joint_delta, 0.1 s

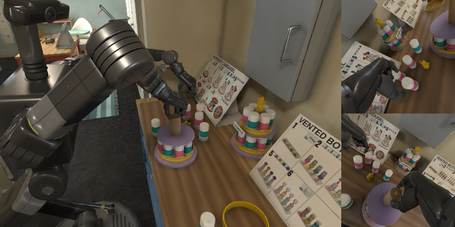R joints 138 16 -127 116 76 -48 109, 467 0 211, 1 17 -98, 100 0 1, 23, tips 16 19 124, 15 70 125, 7 45 62, -10 43 56, -22 42 51. L joints 100 51 -98 81 105 -51 -19, 594 250 148, 0 0 -100, -71 71 0, 36, tips 15 -12 125, 15 -81 125, 7 -44 75, -10 -40 66, -22 -39 59. Torso joints 236. Base. Camera 277 -701 675, 20 82 -53, 97 -24 -2

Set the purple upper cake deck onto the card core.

R492497495500490502508486t501500500i500501500m500500500r500500500l501500500 L499498500497501500498499t500500500i500499500m500500500r500500500l500500500 B500500500
